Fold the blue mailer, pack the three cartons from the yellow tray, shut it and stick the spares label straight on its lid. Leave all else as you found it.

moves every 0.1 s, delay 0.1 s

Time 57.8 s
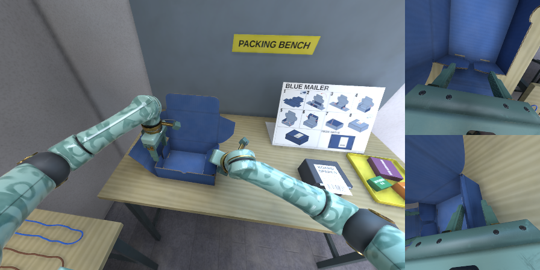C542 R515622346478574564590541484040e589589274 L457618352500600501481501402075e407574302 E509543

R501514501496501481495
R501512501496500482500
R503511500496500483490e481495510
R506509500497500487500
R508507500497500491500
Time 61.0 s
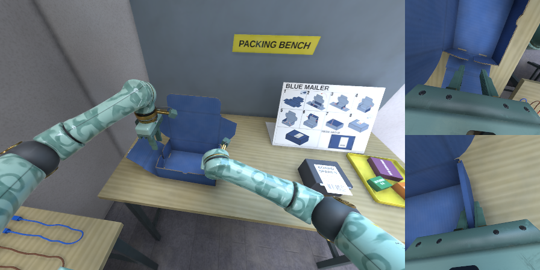C542 R517631345510582556598500482009e575588280 L456604352503600502488503401036e404567303 E509543

L493495500503484493500
L492495500503483493500
L492494500503483492500
L492494500503484492500e485503486
L492494501503484493500
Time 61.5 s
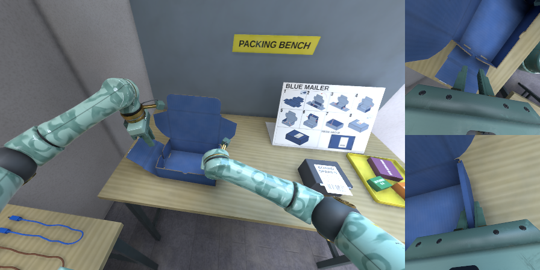C542 R517631345510582556598500482009e575588280 L451601351515598511519508402024e395566298 E509543

L493495501503483493500
L493495501503483492500
L492495500503484492500
L491494501503484493500
L490495502503484493500
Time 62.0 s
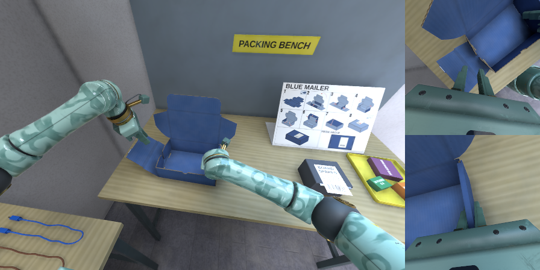C542 R517632345510582556598500482009e575588280 L447598351523595523549509413024e387566290 E509543

L487498504502484492500
L483500507501484491500
L480502510500485489500
L477504513499486488500
L474505515499486488500
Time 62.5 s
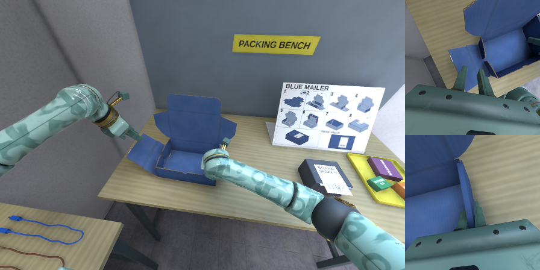C542 R517631345510582556598500482009e575588280 L438597354530589533573500432024e379564281 E509543

L473506515499486489500
L473507515499486489500
L473507515499486488530
L476510514499486488500
L481515512499486488500
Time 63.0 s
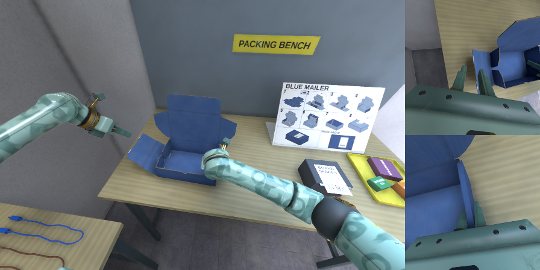C542 R517632345510582556598500482009e575588280 L423600361540582541586481453043e374562274 E509543

L487523508498487488500e499511490
L492529505498487487500
L495534504497488487500
L498533503497489487500
L509527501497490487500
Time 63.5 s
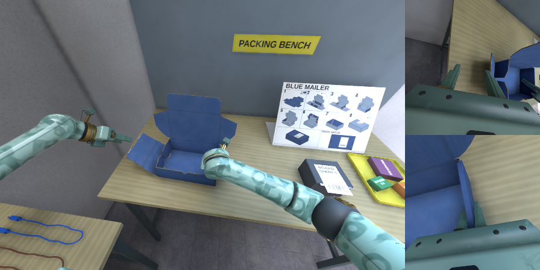C542 R517631345510582556598500482009e575588280 L417614364548574548588459476054e374568269 E509543

L522519498497493488500
L538509495498496489500
L549502492498499489500
L549499491497501488500
L543494494498500486500
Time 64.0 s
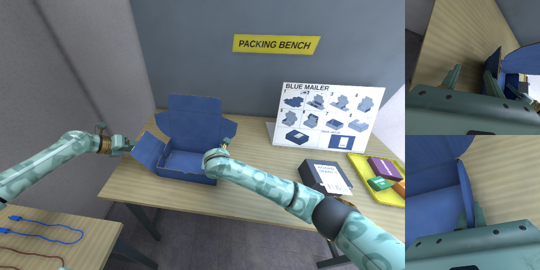C542 R517631345511582556598499482009e575588280 L432620362558565549579441486054e378576267 E509543

L538491494498500485500
L536492494498501486500
L534494495498501492500
L530496496
L526496496
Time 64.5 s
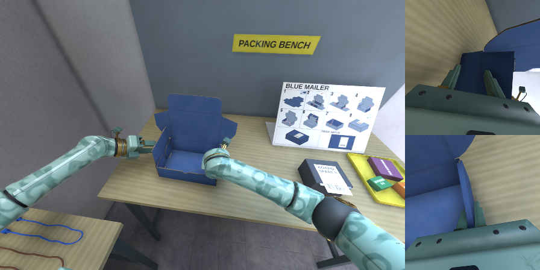C542 R517631345511582556598500482009e575588280 L454616358571552547564424488054e382583268 E509543

L522497497
L515499497
L507501499
hold
L501502501500500500500
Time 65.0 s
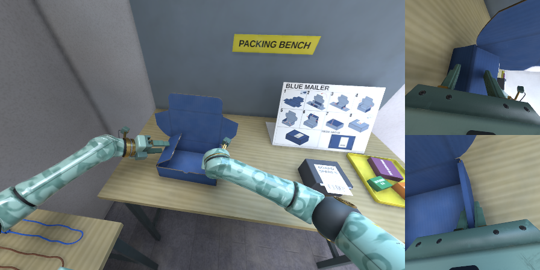C542 R517631345511582556598499482009e575588280 L461615357571552547563423488054e384584270 E509543

hold
hold
L502505500501501508497
L503509500502501516494
L502511500503500519500
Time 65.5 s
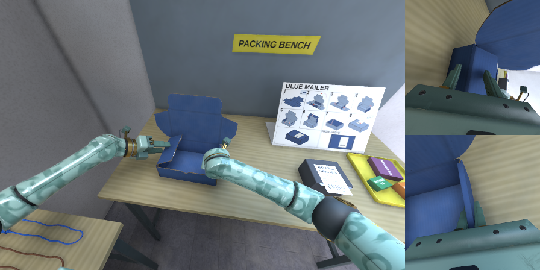C542 R517631345511582556598499482009e575588280 L462616357568556548568428487048e384584271 E509543

L501512501503500519495
L500513501503500519500
L499514501503500520496
L500515501503500520500
L499516501503500520496
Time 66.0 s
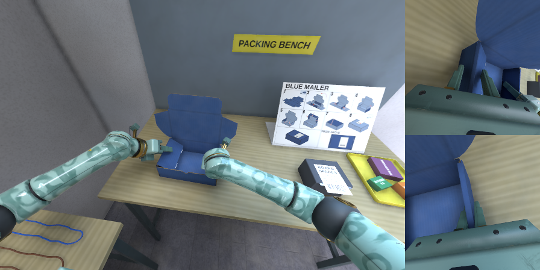C542 R517631345511582556598500482009e575588280 L462621357546572552588456484039e388584275 E509543

L498516502503500520500
L498515502503500519495
L498513502503499518500
L497510502503499517491
L494507502502500513500
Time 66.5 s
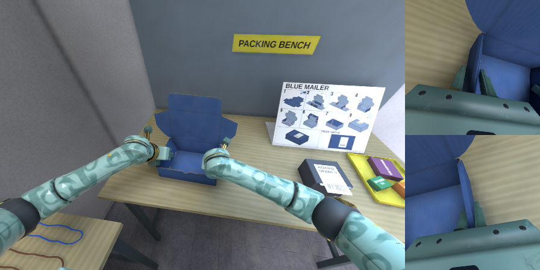C542 R517631345511582556598500482009e575588280 L462628357520580557598489482022e395589280 E509543

L492506502501500509500
L493505502
hold
hold
L497503502499500501478
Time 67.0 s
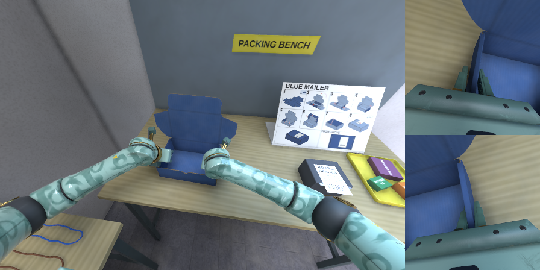C542 R517631345511582556598500482009e575588280 L460629357511580559598499482022e397590281 E509543

hold
L497502502
hold
hold
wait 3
L498505501499500499509
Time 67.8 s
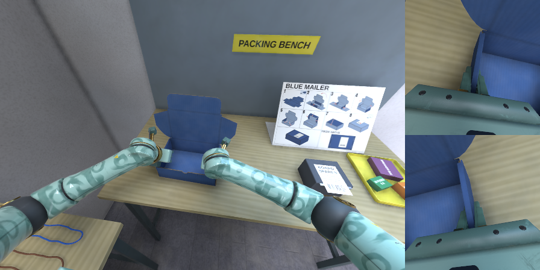C542 R517631345511582556598500482009e575588280 L460629357510581558598501482008e398590281 E509543

L498508501
L498511501
L498514501
L498517501
L498520501499500500509
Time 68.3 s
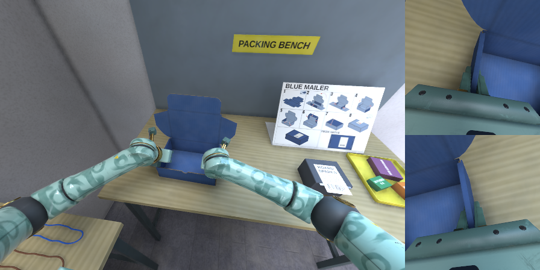C542 R517631345511582556598500482009e574588280 L460629357510580559598500482009e398590281 E509543

hold
hold
hold
R503506502503500500519 L499510502501500500519
R503503502 L499505502
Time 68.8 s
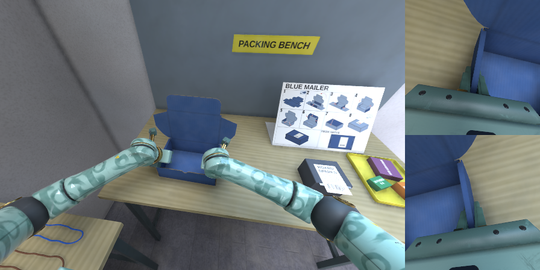C542 R517631345511582556598500482009e574588281 L460631357510581557598500482009e398590281 E509543

R503499502 L499499503
R503494502 L499492503
R502479501e504493503 L499477502
R500463500502500500538e503489506 L499462500
R502457499e502488507 L497458498
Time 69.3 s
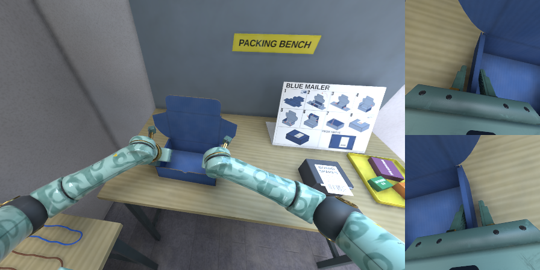C542 R518627344511581557598500481028e576587279 L459627356510581557598501482028e397589281 E509543

R507462499 L492464497499500500500
R523473498500502501500 L478481493492500501500
R539485496500504501500 L463499487485499502500
R549492494499504500500 L454508483482499503500
R552495494499504500500e540495485 L454510483483499503500
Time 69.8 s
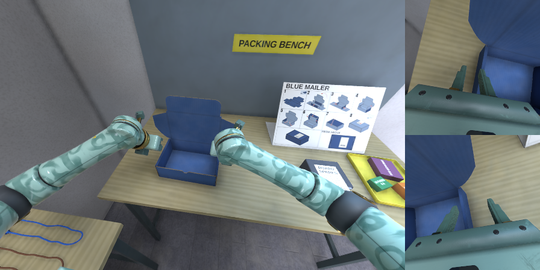C542 R527611344512581557598501479066e583584280 L450613354509587549599500483028e390580283 E509543

R553495494499505501500e541493483 L470507489489499502500
R553495495499505501500e539492481 L489503495
R553495494499505500500
R553495494500505500500
R552496494499506501500
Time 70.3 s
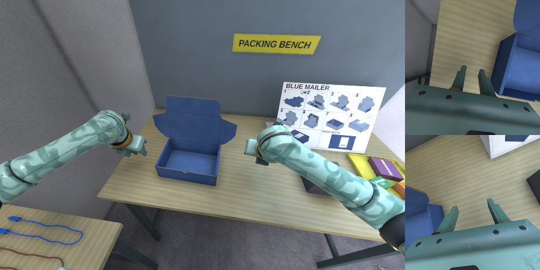C542 R555607341516582555596501471066e604580270 L437616349506594534599500484028e383574280 E509543

R552497493498508501500 L500500500
R553498493498510501500
R553499492498512501500
R553500492498513502500
R553500492498513502500
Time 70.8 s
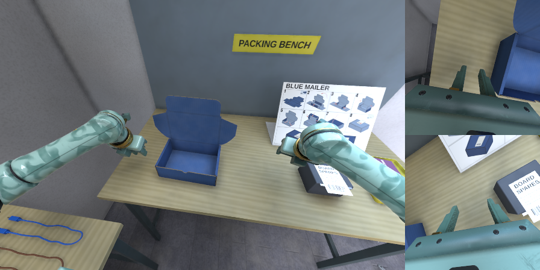C542 R584606337522584550590503456066e619574258 L438616349506594534599500484028e384574280 E509543

R553499492498512502500
R552500491498512502500
R553500491498513502500
R552501492498513501500
R553502492498514502500
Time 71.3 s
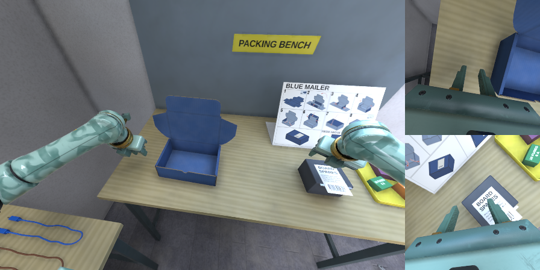C542 R612606333529587540577504436066e628568246 L438616349506594534599500484028e384574280 E509543

R552504492498515502500
R552506491497515502500
R552507492497515502500
R552507492498516502500
R551507491498516502500
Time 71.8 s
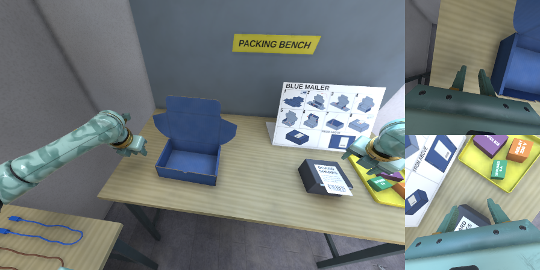C542 R641609329535590527556503417066e631564242 L438616349506594534599500484028e384574280 E509543

R552507491498516502500
R551507492498515502500
R551507493497516502500
R548506493498515502500
R529504495499509501500
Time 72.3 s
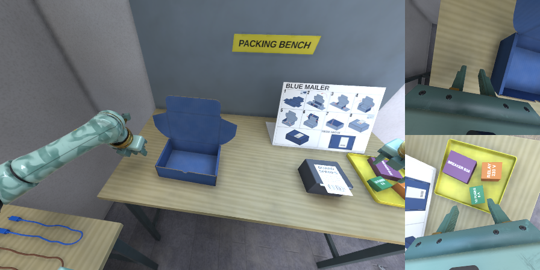C542 R669613324537592512530501404066e630563247 L438616349506594534599500484028e384574280 E509543

R509501498
hold
hold
hold
hold
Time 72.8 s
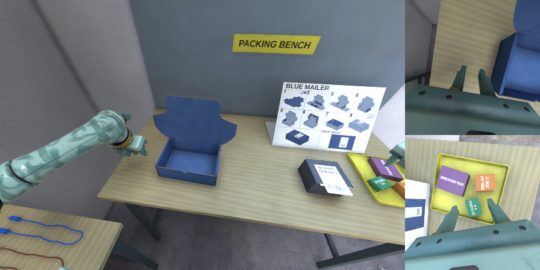C542 R676614323537593508522500402066e628563251 L438616349506594534599500484028e384574280 E509543

hold
R499499499
hold
R500499499
hold
hold
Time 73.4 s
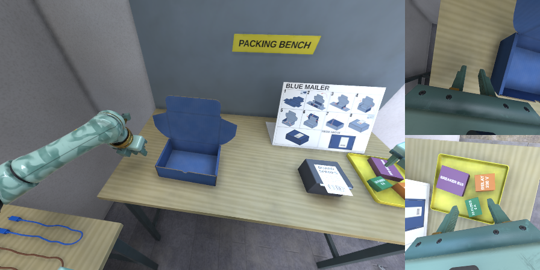C542 R676614323537593508522500402066e628563251 L438616349506594534599500484028e384574280 E509543

R494516501500498500500
R488531502500496500500
R491533501
R497527500
R500523499
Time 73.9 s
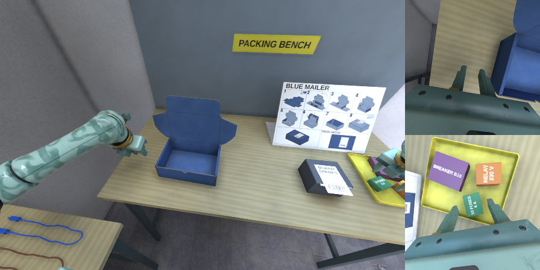C542 R673624323536593510525500403066e627567250 L438616349506594534599500484028e384574280 E509543

R499522499
R500513500
R500504500
hold
R500499499500499500497
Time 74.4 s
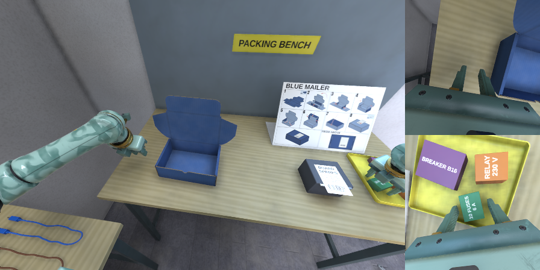C542 R673633323536593510525500403066e625570252 L438616349506594534599500484028e384574280 E509543

R500499500500499500496
R500500500500500500500
R500500500500500500497
hold
R499499499500500500497
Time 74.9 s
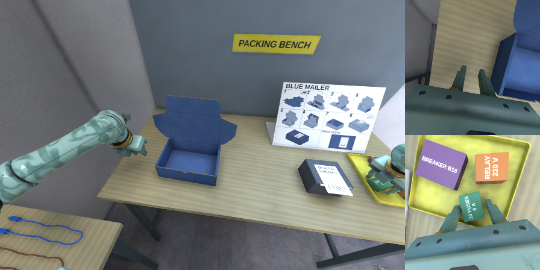C542 R673633323536593510526500404059e625570252 L438616349506594534599500484028e384574280 E509543

hold
R500499499500500500497
hold
R500500500500500500497
R500500500
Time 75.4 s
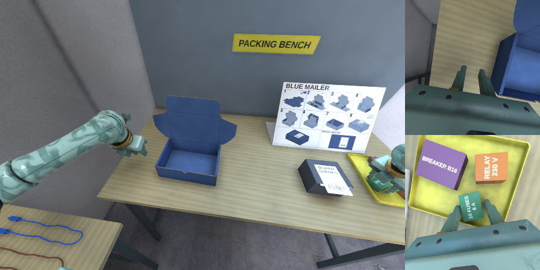C542 R673632323536593510526500404053e625570251 L438616349506594534599500484028e384574280 E509543

R500500500500500500497
hold
R500499500500500500497
Re502496500
R500499499500500500497
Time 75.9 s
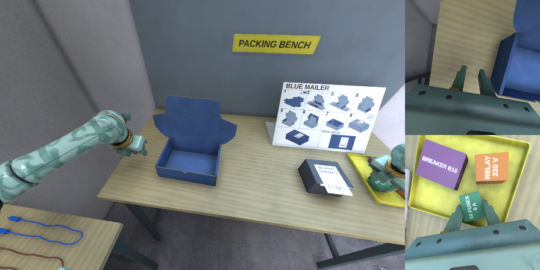C542 R673632323536593510526500404044e625570252 L438616349506594534599500484028e384574280 E509543

hold
hold
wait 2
R500481500
R499463500
R497455500
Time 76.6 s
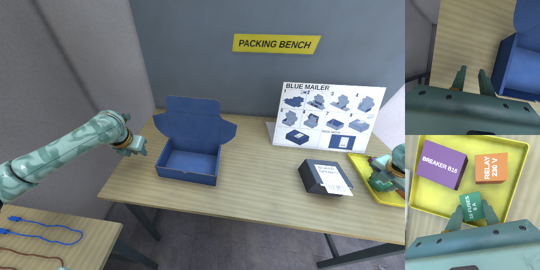C542 R673630323536593510526500404042e626568251 L437616349506594534599500484028e384574280 E509543

R492460500500499500500
R476471504500495500500
R461483507500491500500
R451490508500489500500
R447493508500488500500
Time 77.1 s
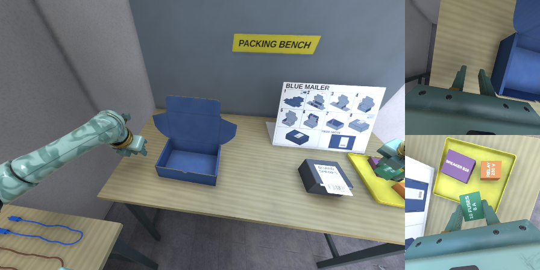C542 R663613325536593513533500406042e630563247 L437616349506594534599500484028e384574280 E509543

R446494509500488500500
R446494509499488501500
R446494509499488501500
R446494509500488500500
R446495509500488500500
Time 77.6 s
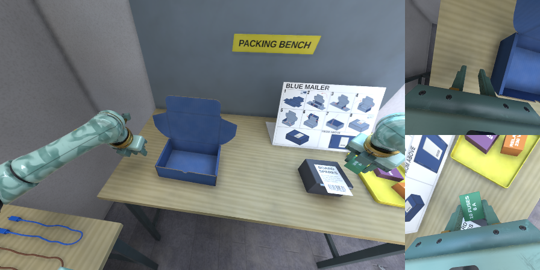C542 R638609329532593519551500414042e629565247 L438616349506594534599500484028e384574280 E509543

R446495509500488501500
R446496509500488501500
R447498508500488500500
R447498509500489500500
R447499509500489500500
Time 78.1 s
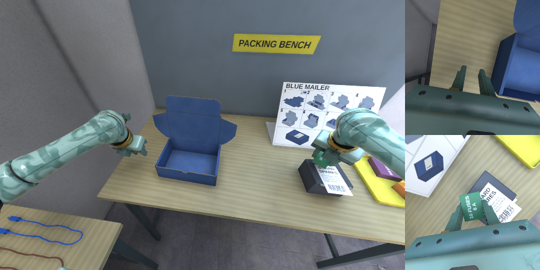C542 R607607334527593527570500429042e624568256 L438616349505594534599500484028e384574280 E509543

R447500509500488500500
R448499508500488500500
R447499508500488501500
R446499508500488501500
R446500508500488500500
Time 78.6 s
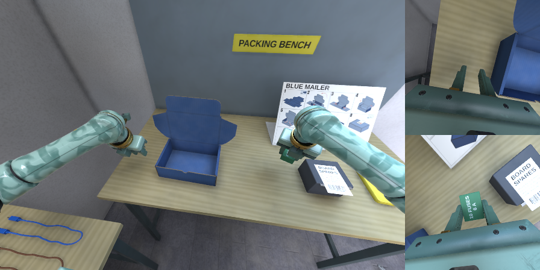C542 R578607339521593532584500445042e613572268 L438616349505594534599500484028e384574280 E509543

R447500509500489500500
R447501509500491500500
R448501509500492500500
R447501509500493501500e461504519
R447502509500494501500e460504517
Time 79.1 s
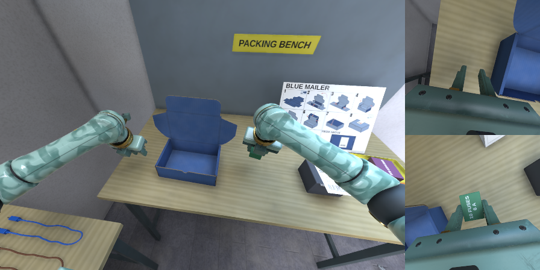C542 R552607344515593534592499461042e596573281 L438616349505594534599500484028e384574280 E509543

R447502509500494500500e459502516
R447502509500493500500
R448502510501493501500
R448502509501493501500
R447502509500494501500
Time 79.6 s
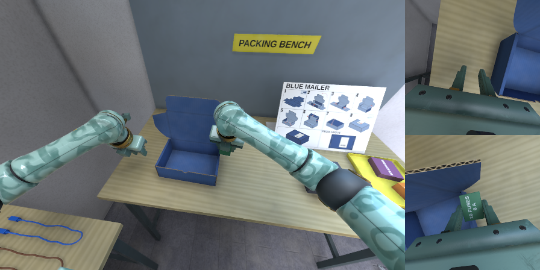C542 R522609350510593536596500473042e574573289 L438616349505594534599500484028e384574280 E509543

R451502509500494500500
R469501505501496500500
R490500501
hold
hold
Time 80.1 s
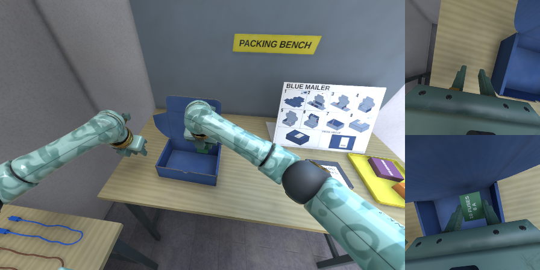C542 R502610353508593537598499481042e557570292 L438616349506594534599500484028e384574280 E509543

hold
R500499500
R500510500
R498530500
R497545499
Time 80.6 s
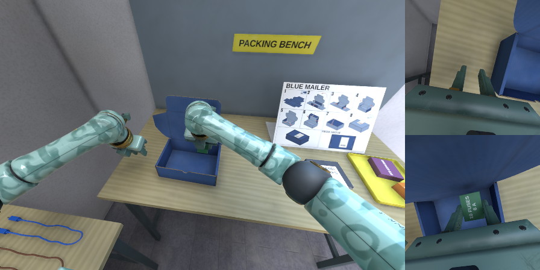C542 R502611353507593537598500481042e557571291 L438616349506594534599500484028e384574280 E509543

R498548499
R500539499
R500524499
R500511499
hold
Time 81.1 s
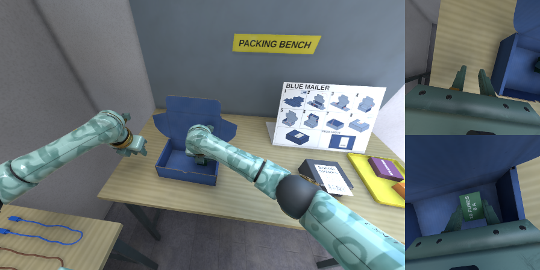C542 R502632353507593537598500481042e554579287 L438616349506594534599500484028e384574280 E509543

R500502500500500500509
hold
hold
hold
hold
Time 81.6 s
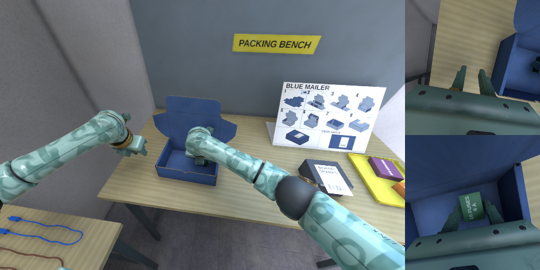C542 R501633353507593537598500481052e554579287 L438616349506594534599500484028e384574280 E509543

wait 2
R500480499 L487484502
R500461499e507486508 L474467504
R500453499 L469459504
R503456498499500500517 L469460504
R516467494498499500500 L469461505
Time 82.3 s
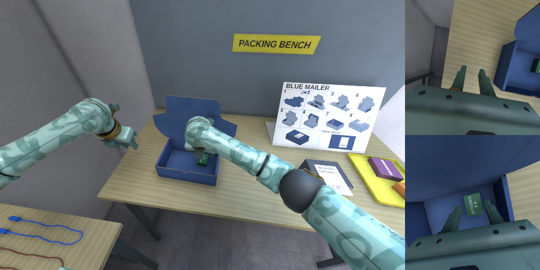C542 R501621353507592537598500481052e556575290 L429605350506594534599500484028e379567278 E509543

R531480489497498500500 L472464504
R544489485496498500500 L483476502
R550494482495498500500 L495491500
R552497481494498500500
R552498481494497500500
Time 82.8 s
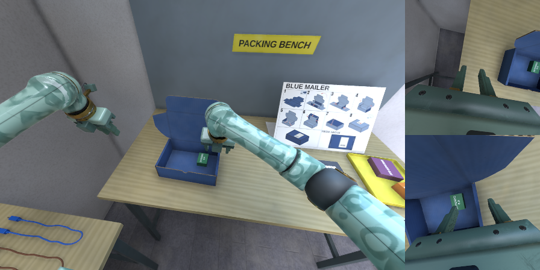C542 R518610347505594532599500484069e573575289 L418590352506594534599500484028e374558276 E509543

R551497481494497500500
R552498480494497500500
R553499480493497500500
R552500480492496500500
R552500480491496500500
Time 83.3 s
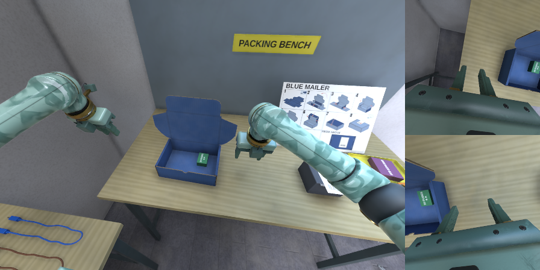C542 R545609337503597522600499490069e597574280 L418591352506594534599500484028e374558276 E509543

R552501480491496500500e533494476
R553501480491495500500e530495475
R552501480490495500500e528493475
R552501480490496500500
R549501481491496501500
